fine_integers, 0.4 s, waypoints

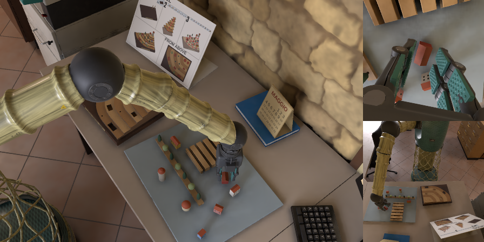R 874 -434 65, 1 0 -100, 86 -51 1, 34. Base. Camera 427 -887 1217, 30 51 -81, 86 -51 0
87421,-43412,6460,27249,15588,101,3387,0,0,0

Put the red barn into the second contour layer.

87348,-43446,4301,27239,15588,98,3247,5,4,0
